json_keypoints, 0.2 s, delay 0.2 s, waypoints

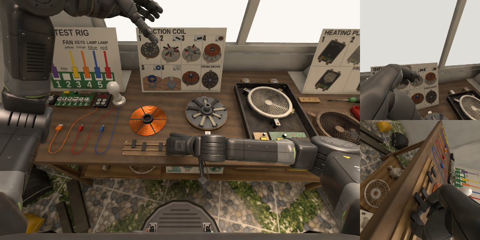R 357 11 22, 49 -2 -87, 6 100 0, 4, tips 15 33 124, 16 60 125, 6 44 74, -10 40 66, -21 39 59. L 492 60 421, 9 -73 -68, -99 1 -14, 96, tips 15 12 123, 21 -106 124, 4 -106 125, -13 -107 122, -28 -104 102. Base. Head 0 52. Camera 83 0 585, 59 0 -81, 0 -100 0
{"right": {"points": [298.6, 13.9, 126.8, 356.3, -1.1, 22.0, 357.7, 22.9, 22.1], "thumb": [15.1, 32.8, 123.9], "index": [15.9, 60.0, 125.2], "middle": [6.4, 43.6, 73.9], "ring": [-9.6, 39.9, 65.7], "little": [-21.0, 39.2, 59.2]}, "left": {"points": [480.7, 147.6, 502.6, 434.3, 60.4, 413.1, 549.1, 59.6, 429.5], "thumb": [15.0, 12.0, 123.1], "index": [21.1, -105.6, 124.2], "middle": [4.0, -106.2, 125.3], "ring": [-12.6, -106.9, 121.5], "little": [-28.1, -104.4, 102.2]}, "base": [0.0, 0.0, 0.000], "head": [0.000, 0.907]}

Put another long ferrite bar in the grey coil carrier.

{"right": {"points": [299.6, 12.7, 152.2, 358.1, -0.8, 47.9, 359.4, 19.2, 48.0], "thumb": [16.0, 43.4, 121.0], "index": [17.6, 49.6, 122.1], "middle": [6.5, 43.7, 68.7], "ring": [-9.5, 39.9, 60.5], "little": [-20.1, 39.2, 54.7]}, "left": {"points": [480.5, 147.4, 502.8, 434.2, 60.2, 413.3, 549.0, 59.5, 429.7]}, "base": [0.0, -0.1, 0.000]}
